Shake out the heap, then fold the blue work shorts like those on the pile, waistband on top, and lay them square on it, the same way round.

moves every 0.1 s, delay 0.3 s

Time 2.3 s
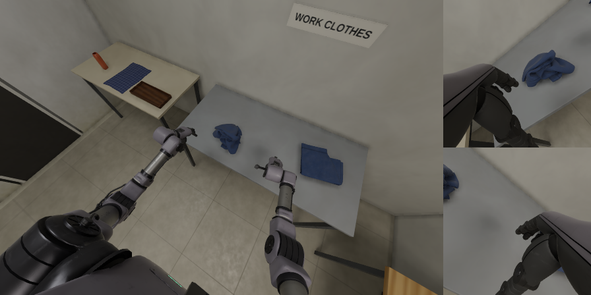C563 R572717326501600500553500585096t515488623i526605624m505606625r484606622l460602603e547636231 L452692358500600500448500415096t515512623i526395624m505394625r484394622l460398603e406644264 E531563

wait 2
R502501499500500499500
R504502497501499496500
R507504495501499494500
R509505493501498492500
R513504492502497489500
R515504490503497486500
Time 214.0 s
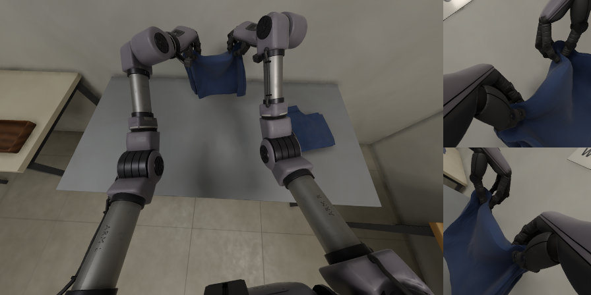C566 R514593391481591535431462561005t515551621i522568626m505574624r487570621l468568610e542599292 L476593389514590542462544419004t515459623i521442627m505440625r488441621l471447610e447597280 E492566

B487441507
B485437507
B485433508
B485433508
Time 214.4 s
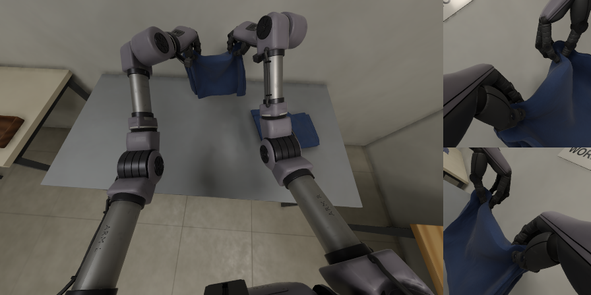C566 R514593391481591535431462561005t515551621i522568626m505574624r487570621l468568610e542599292 L476592389514590542462544419004t515459623i521442627m505440625r488441621l471447610e447597280 E492566

B484430508
B485432508
B485433508
B485434508
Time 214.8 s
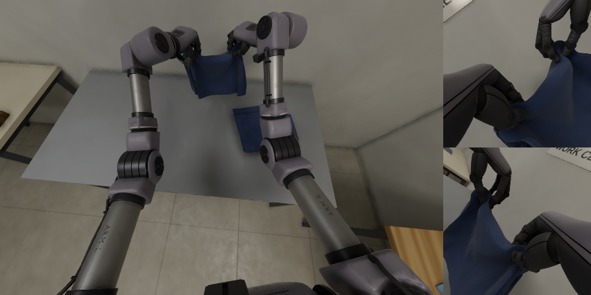C566 R514593391481591536431462561005t515551621i522568626m505574624r487570621l468568610e542599292 L476592389514590542462544419004t515459623i521442627m505440625r488441621l471447610e447597280 E492566

B486438507
B487441506
B488446506
B489451506
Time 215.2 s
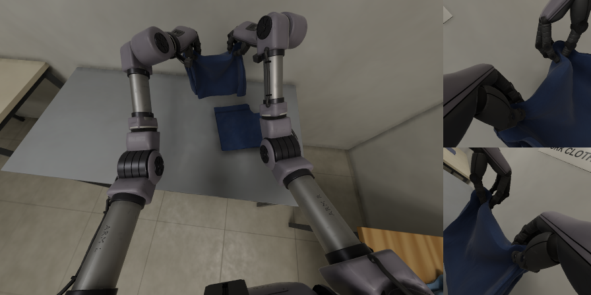C566 R514593391481591535431462561005t515551621i522568626m505574624r487570621l468568610e542599292 L476593389514590542462544419004t515459623i521442627m505440625r488441621l471447610e447597280 E492566

B489457505
B490464504
B492472503
B494480503
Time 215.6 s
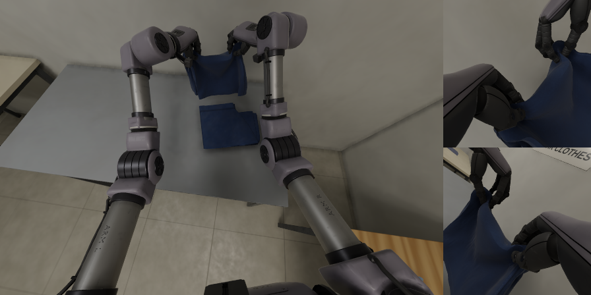C566 R514593391481591535431462561005t515551621i522568626m505574624r487570621l468568610e542599292 L476592389514590542462544419004t515459623i521442627m505440625r488441621l471447610e447597280 E492566

B496488502
hold
hold
hold
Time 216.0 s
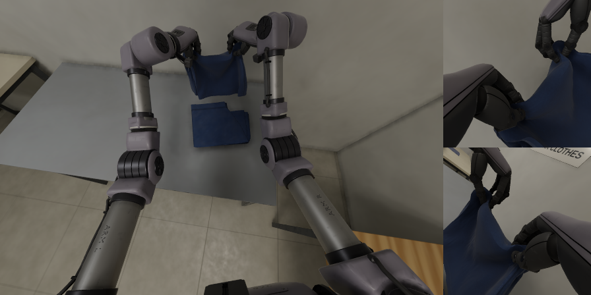C566 R514593391481591535431462561005t515551621i522568626m505574624r487570621l468568610e542599292 L476593389514590542462544419004t515459623i521442627m505440625r488441621l471447610e447597280 E492566

hold
hold
hold
hold
